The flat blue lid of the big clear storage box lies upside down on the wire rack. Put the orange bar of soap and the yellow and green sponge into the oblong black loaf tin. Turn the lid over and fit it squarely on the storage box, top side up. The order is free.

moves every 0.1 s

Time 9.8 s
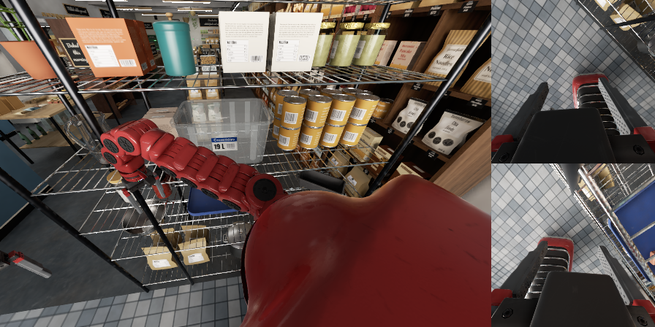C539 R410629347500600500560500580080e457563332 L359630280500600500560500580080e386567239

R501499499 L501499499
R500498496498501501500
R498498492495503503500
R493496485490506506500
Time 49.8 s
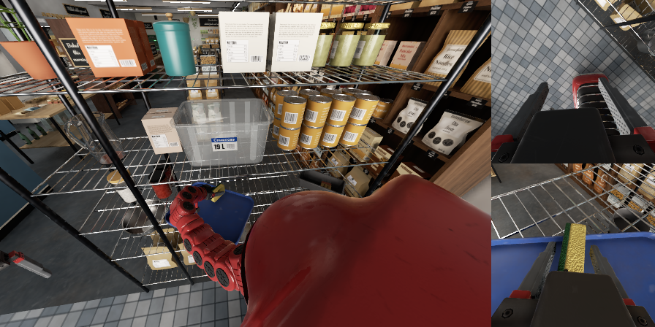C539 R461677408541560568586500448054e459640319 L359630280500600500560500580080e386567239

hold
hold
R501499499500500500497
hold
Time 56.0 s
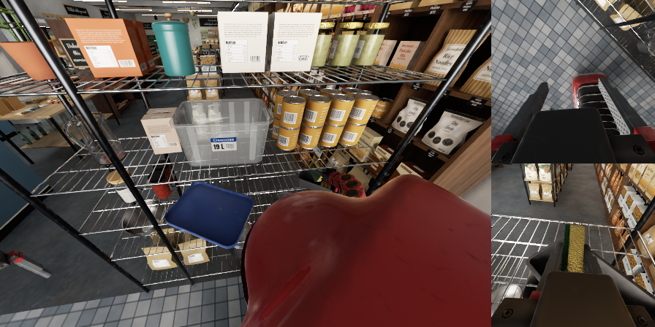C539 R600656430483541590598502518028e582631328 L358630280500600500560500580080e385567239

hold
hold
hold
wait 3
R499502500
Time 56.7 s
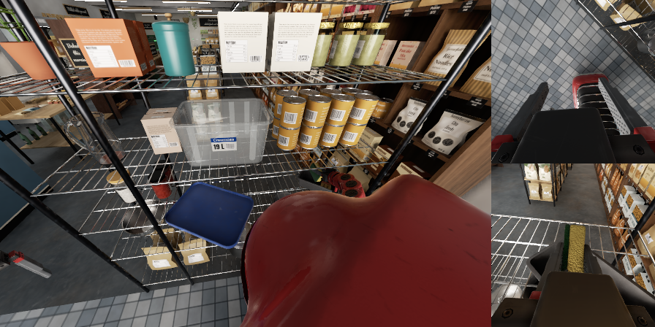C539 R600656430483541590598502518028e582631328 L358630280500600500560500580080e385567239

R499507501
R499515503
R500521503500501500500
R500525503
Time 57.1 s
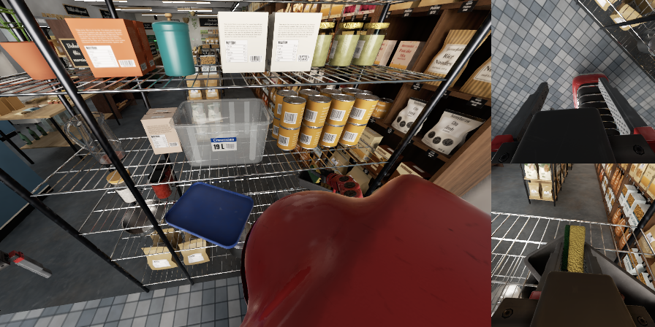C539 R600660431483541590598502518028e582632329 L358630280500600500560500580080e385567239

R500524502501501499500
R500524501
R500522500
R501518499
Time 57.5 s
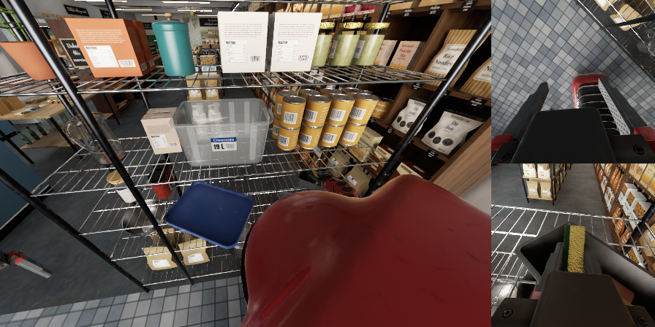C539 R600670432484540590599501517028e583633330 L358630280500600500560500580080e385567239

R500512498500500500518
R500506498
hold
hold
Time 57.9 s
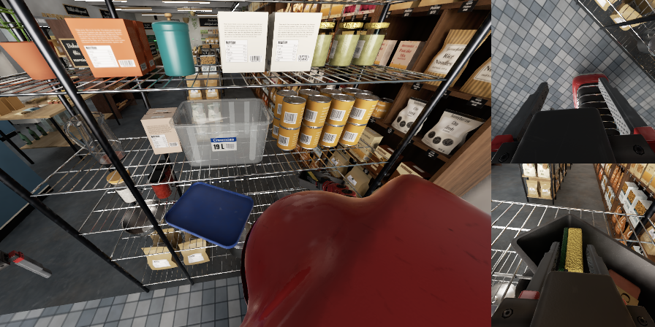C539 R600674432484540590598501517042e584632331 L358630280500600500560500580080e385567239

hold
hold
R500494498 L502505504503500499475
R500488495 L504513510506500497500
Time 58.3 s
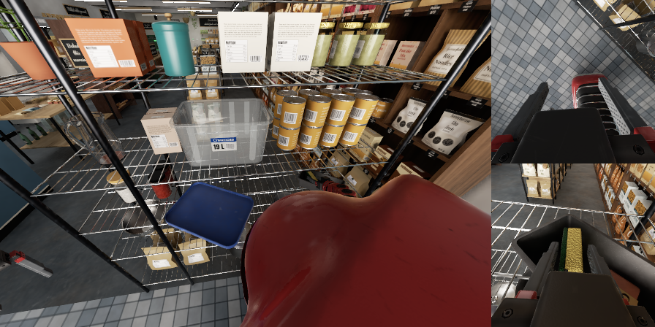C539 R600673432484540590599501517046e583632331 L358631281500600502560498580080e385567239

R502477490 L508525521511500494500
R503469483 L511535529515500492500
R506465473499501500500 L517542537519499489500
R508464465498502500500 L521543541521499488500e496543494
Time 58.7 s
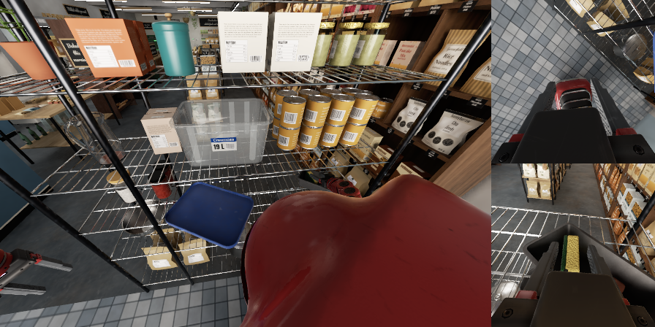C539 R601663426485541590599501516046e581636326 L363644292511598519559478578055e383578239

R514468456496505501500 L526542543523499487500
R518470451494508502500 L530540542523499486500
R523475444491512502500e500501471 L534537542523499485500
R524475442490514502500e500496473 L537535541523499485500
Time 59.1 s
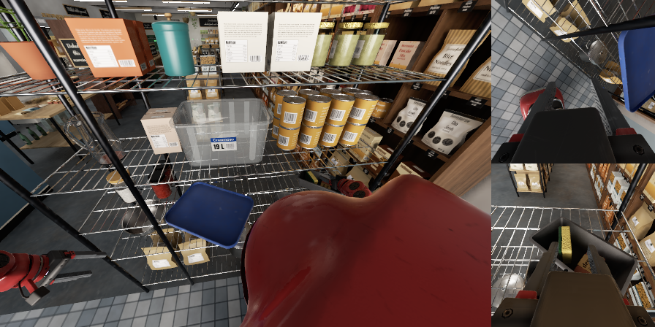C539 R607653409495549587600503505046e581638316 L373658307528586543552449569055e383595237

R526476439489516502500e502493473 L541533539523498485500
R524476439488516501500e506488473 L544531538523497485500
R523476438488517501500e507485475 L546528536523497486500
R521477438488517501500e508482476 L548526533523497486500
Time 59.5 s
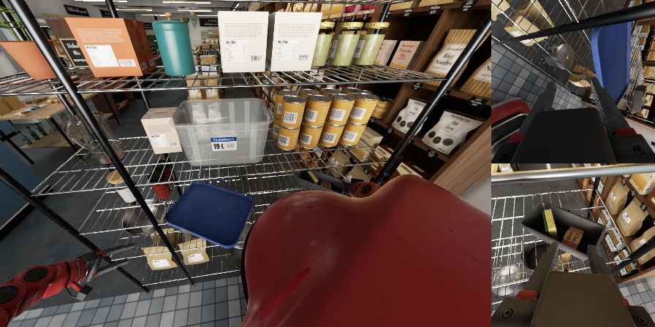C539 R615644387511560579599503483046e582635306 L389669321540565564539424553055e391617238

R520478439488517501500e512479472 L549524531523496486500
R517480442489516501500e517476468 L552523529522496486500
R514484453490513501500e518476470 L553522527521495487500
R510488466493509501500e514480477 L554520525521494488500
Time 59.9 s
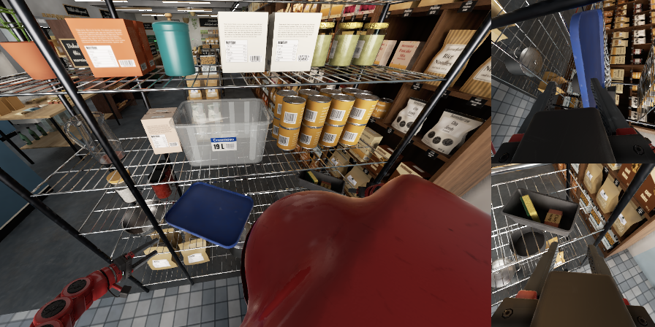C539 R621638371524568569594501466046e586628296 L405677330546542578524409534055e405638239

R506494481496505501500e509487487 L555517523520493488500
L556516520520493488500
L555515517518493489500
R499499498 L552512514516492490500
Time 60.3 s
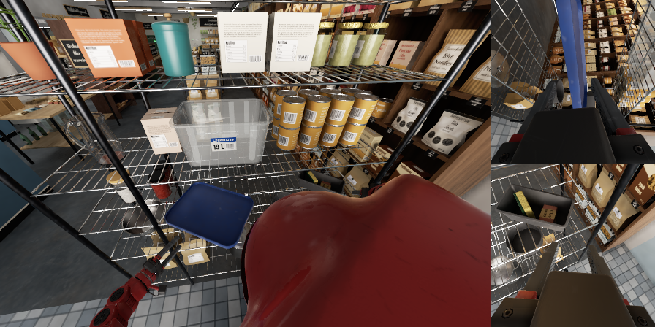C539 R622637366527571565593500462046e588625292 L427684339542512590507401510055e424655241

L541508510513493492500
L529505506509495495500
L515502502
L506500499502499499500
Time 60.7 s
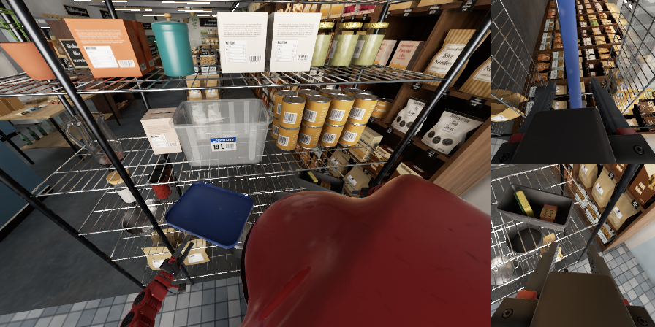C539 R622637366527571565593500462046e588625292 L436686341537500593501400500055e435662242

hold
L501499499
hold
hold
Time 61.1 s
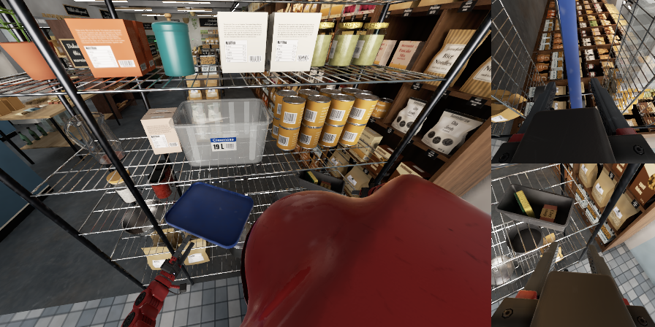C539 R622637366527571565593500462046e588625292 L436686341537500593500400500055e435662242

hold
hold
R501499498 L501498498
L501498497
hold
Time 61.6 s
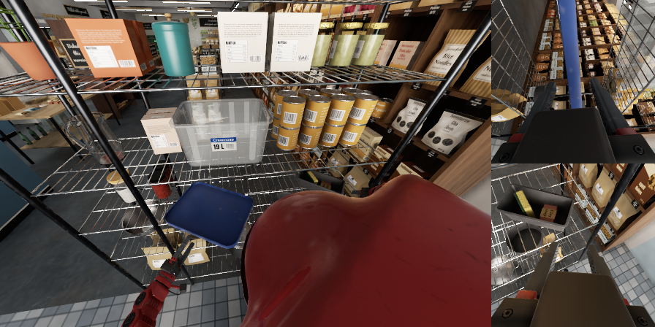C539 R622637366527571565593500462046e588625292 L437686341537500593500400500055e436662242

L500498498
hold
hold
L501497503
L503498508e486497498
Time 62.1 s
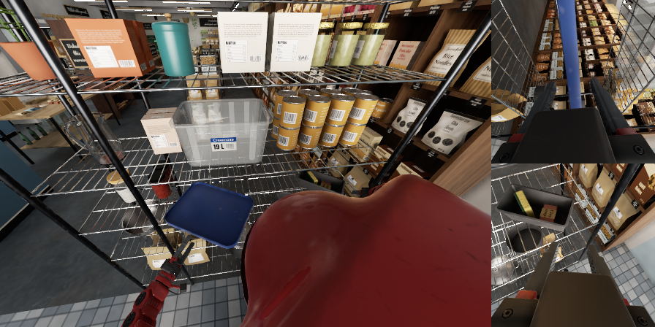C539 R622637366527571565593500462046e588625292 L437686342537500593500400500055e437662242

L507500514e479498500
L509502519e480500508
L509501525499500500500
L509498530
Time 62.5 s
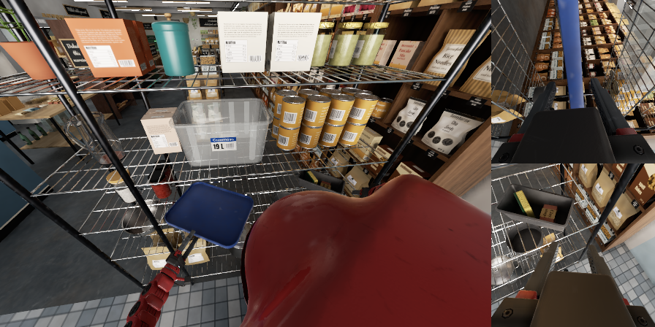C539 R622637366527571565593500462046e588624292 L440686349538500593500400500055e430661244

R501499498 L511497531
R501499498 L511498529
L509497524
L507497517
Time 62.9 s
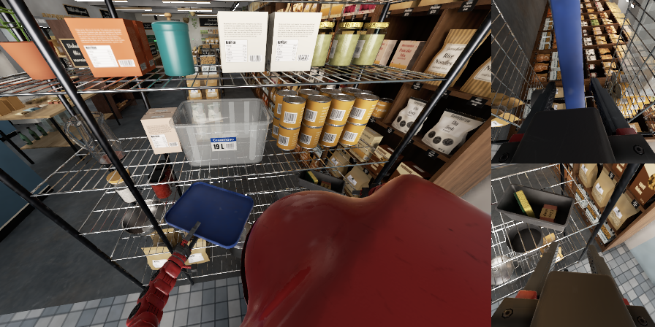C539 R622637366527571565593500462046e588624292 L444686359538500593500400500055e429659253

L503497509
L502499503
hold
L500499499500500500460
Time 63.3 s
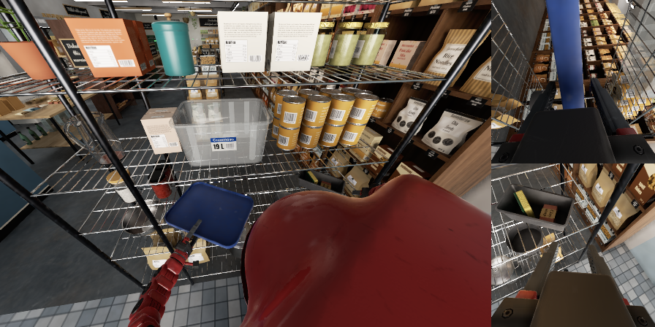C539 R622637366527571565593500462046e588624292 L444686361537500593500400500055e429659256

L500499498500500500460
L500499498500500500460
L500499498500500500460
L500498499500500500472
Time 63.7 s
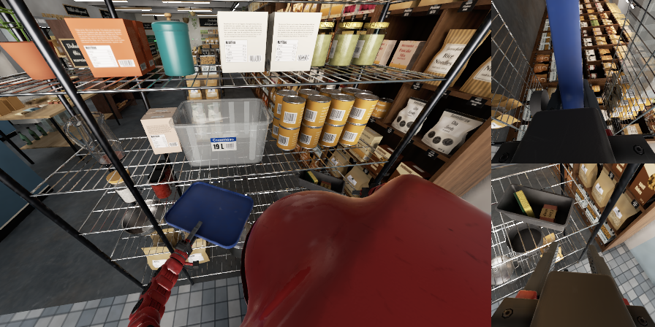C539 R622637366527571565593500462046e588625292 L444686361537500593500400501023e429659256

hold
hold
hold
L502496496501500500504
L505492493502500499500
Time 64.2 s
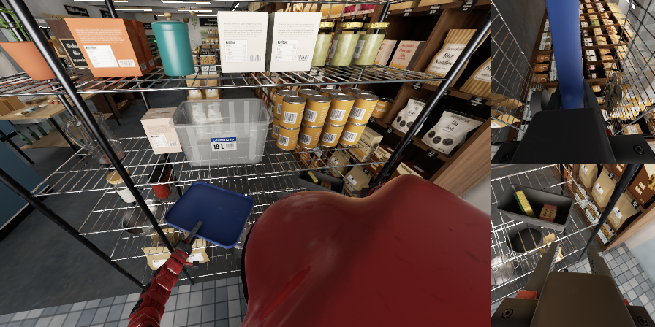C539 R622637366527571565593500462046e588624291 L444686360537501593500400501023e429658256

L508486488504500499500
L510479483506500498500e519506481
L507474473510500498500
L504476463512500497500
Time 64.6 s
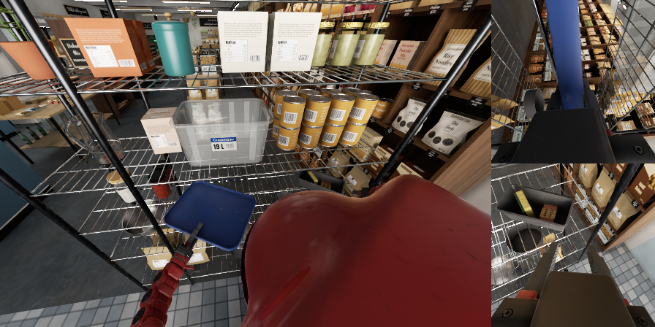C539 R622637366527571565593500462046e588624292 L447680354537494593499400494024e435661250

L499483450515499497500
L497491441516499497500
L494495435518498498500
R500498498 L492496432518498498500
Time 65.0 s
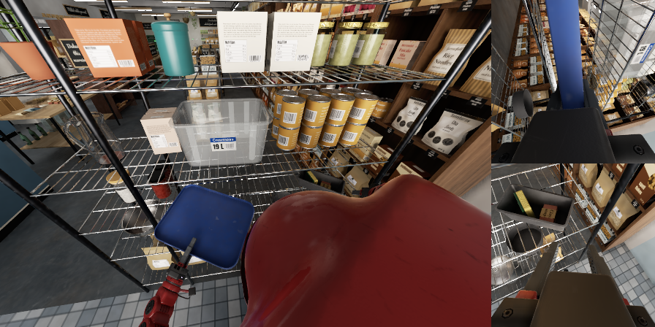C539 R622637366527571565593500462046e588624292 L444677334534477591496403477024e448670239

R500498498 L491496431517496499500
L490495431515495500500
L490494432515493500500
L488490433516491501500
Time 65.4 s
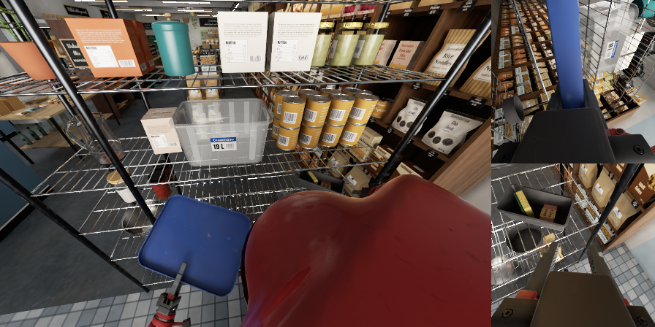C539 R622637366527571565593500462046e588624292 L441676311528462588498408461024e455677227

L483485436517487502500e513516466
L477478441519485503500e508514467
L469470451521482504500e502511473
L464462459523480505500e496508483
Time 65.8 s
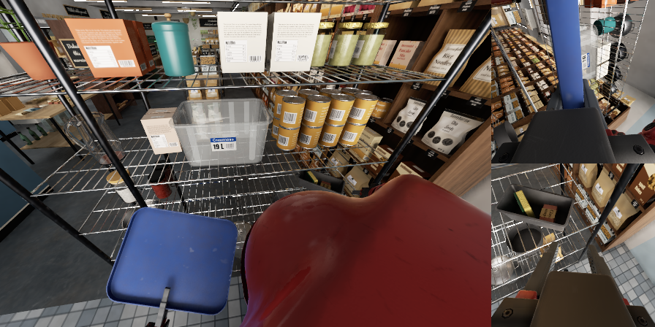C539 R622637366527571565593500462046e588624292 L432669292513444582511418443024e459681216

L459455471523478506500e492503497
L457451480523477506500
L457447489523477507500
L459446494522477507500
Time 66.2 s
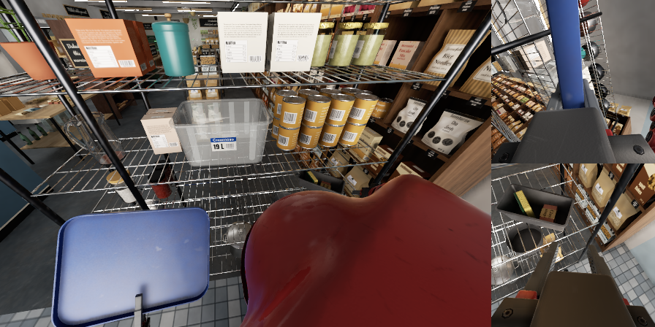C539 R622637366527571565593500462046e588624292 L419655286498426568532435431024e457681218

L463444499521477508500
L467443501520476508500
L473441502519476509500
L479441503518475510500
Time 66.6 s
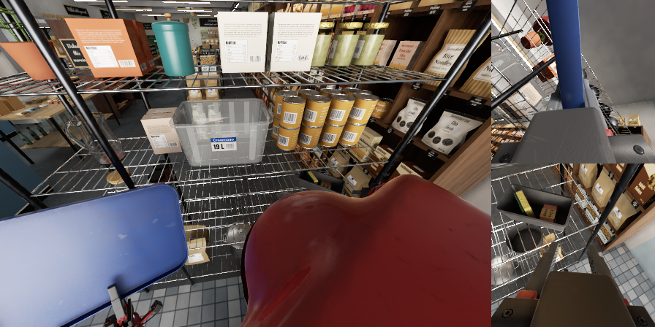C539 R622637366527571565593500462046e588625292 L406632287489410542561460432024e450675230

L487440502517475511500
L494441502516474512500
L503443501514474512500
L508445500512474513500
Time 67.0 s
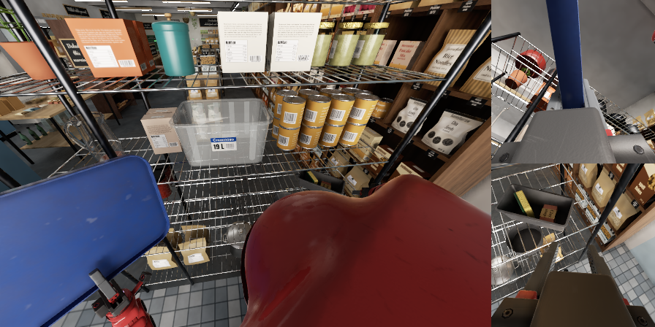C539 R622637366527571565593500462046e588624292 L404612288492402520585483451024e444667241

L514448500511474513500
L519450500511474514500
L523454501510474516500
L525458501508474517500
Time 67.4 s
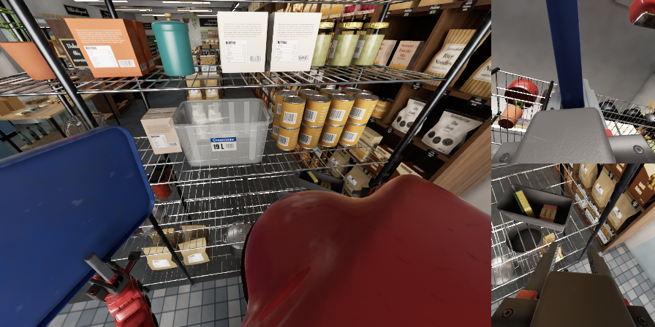C539 R622637366527571565593500462046e588625292 L410595289506400507598504480023e439658247

L527463503505474518500
L529467505503475519500
L529471509501476520500
Re500500499 L528475512499476521500e493491506
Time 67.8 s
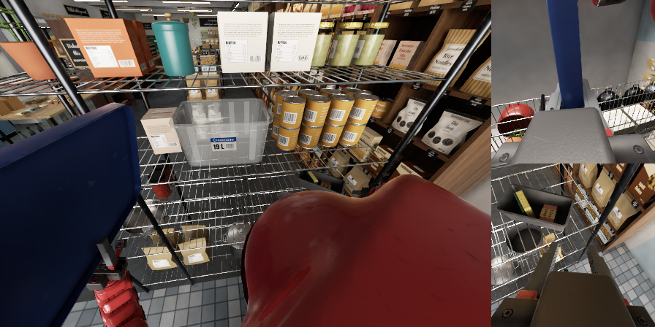C539 R622637366527571565593500462046e588625292 L420584292528404509595529511023e435652250

L527478516497476521500e497493506
L527478518496477520500
L528478521494477520500
L527480526492477519500
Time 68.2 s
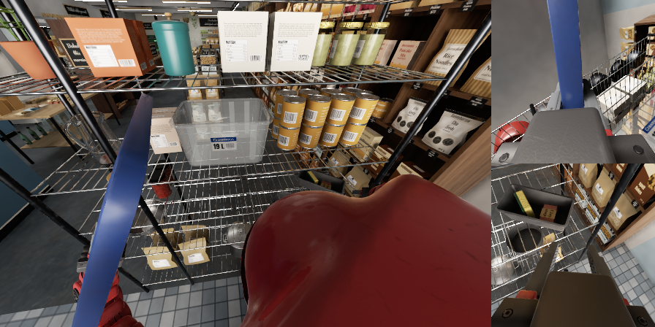C539 R622637366527571565593500462046e588624291 L429578298545414523580551532024e434649252

L528479530491476519500
L526478534491476518500
L524478534492478516500
L520479532493480513500
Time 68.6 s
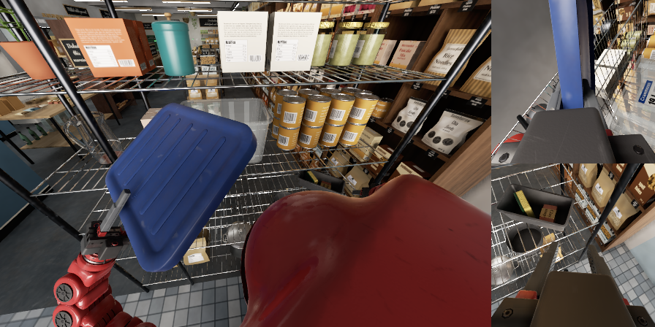C539 R622637366527571565593500462046e588624291 L438570310554430547554571544024e436643254

L516483525495485509500
L511486517498490506500
L507492509500496503500
hold
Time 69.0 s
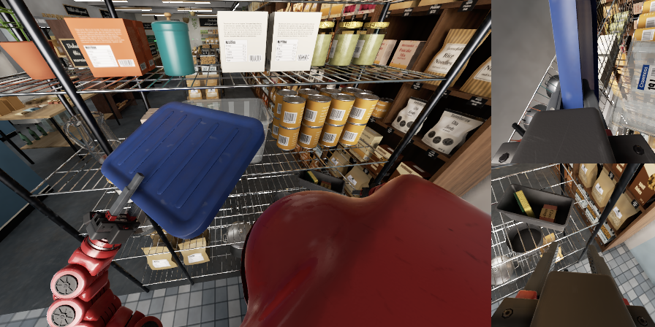C539 R622637366527571565593500462046e588624291 L442566318553439559539579547023e438639256

hold
hold
hold
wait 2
L502496503501498500490
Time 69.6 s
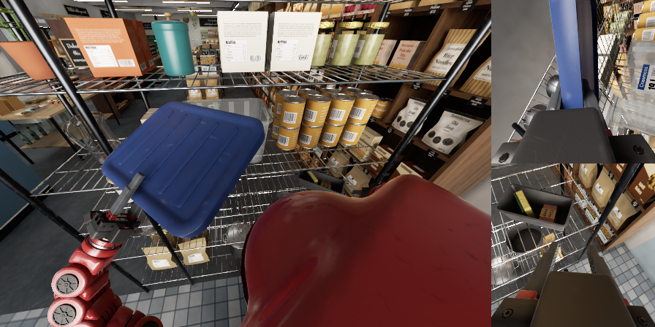C539 R622637366527571565593500462046e588624291 L442566318553438559539579547023e438639257

L505493509500497501500
L510489519499495502500
L514486528497494504500
L518483537496491505500
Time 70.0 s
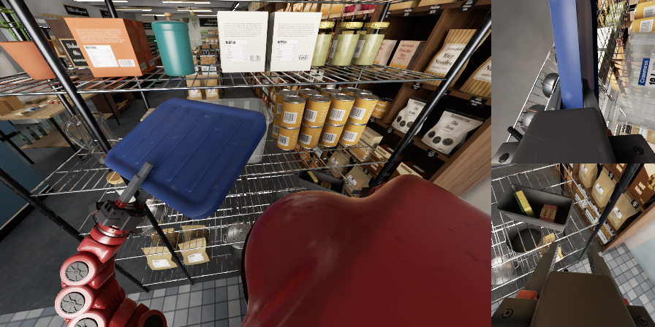C539 R622637366527571565593500462046e588624291 L446563326550442564533582547023e440636259

L520480544495490506500
L523480548494489506500
L523480549494489505500
L523481549494489505500
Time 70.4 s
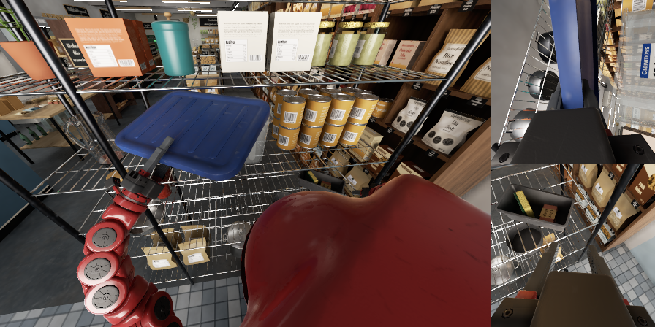C539 R622637366527571565593500462046e588624291 L452557342545451574522587545023e442629267

L523482549495489504500
L522483549495489503500
L522486550494488503500
L522486550494488502500
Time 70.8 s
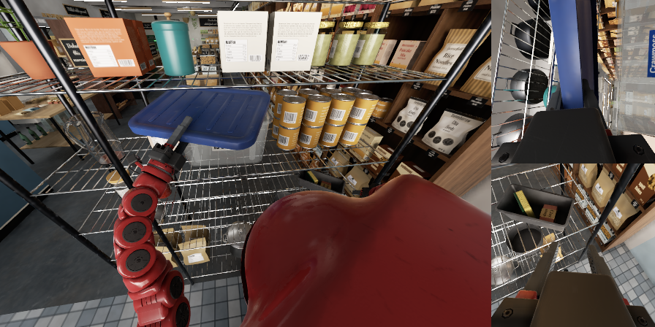C539 R622637366527571565593500462046e588624291 L460552363535460585510592539023e448620277

L522488550494488502500
L522488550494488501500
L523491551494488501500
L522489550494487500500
